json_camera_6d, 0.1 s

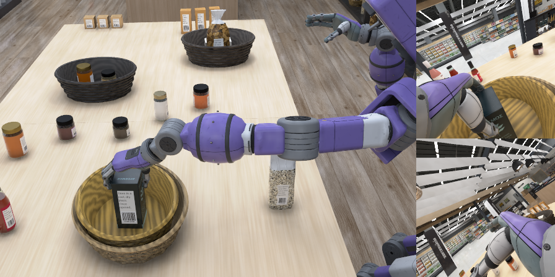R 360 -358 1588, -94 28 -21, -35 -73 59, 96, tips 15 -12 123, 21 106 124, 4 106 125, -13 107 122. L -210 113 1283, -13 73 67, 99 15 2, 71, tips 15 -3 124, 21 -90 126, 4 -90 126, -12 -90 122. Camera 1689, -2 -86 -51
{"right": {"position": [0.360, -0.358, 1.588], "rotation": [-0.010, -0.625, -0.781, -0.353, -0.728, 0.588], "gripper": 0.096, "thumb": [0.015, -0.012, 0.123], "index": [0.021, 0.106, 0.124], "middle": [0.004, 0.106, 0.125], "ring": [-0.013, 0.107, 0.122]}, "left": {"position": [-0.210, 0.113, 1.283], "rotation": [0.084, -0.663, 0.744, 0.989, 0.149, 0.022], "gripper": 0.071, "thumb": [0.015, -0.003, 0.124], "index": [0.021, -0.090, 0.126], "middle": [0.004, -0.090, 0.126], "ring": [-0.012, -0.090, 0.122]}}

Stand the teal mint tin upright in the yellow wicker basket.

{"right": {"position": [0.360, -0.358, 1.588], "rotation": [-0.010, -0.625, -0.781, -0.353, -0.728, 0.588], "gripper": 0.096, "thumb": [0.015, -0.012, 0.123], "index": [0.021, 0.106, 0.124], "middle": [0.004, 0.106, 0.125], "ring": [-0.013, 0.107, 0.122]}, "left": {"position": [-0.211, 0.094, 1.271], "rotation": [0.084, -0.663, 0.744, 0.988, 0.150, 0.022], "gripper": 0.095, "thumb": [0.015, 0.010, 0.124], "index": [0.021, -0.103, 0.125], "middle": [0.004, -0.103, 0.126], "ring": [-0.012, -0.102, 0.122]}}
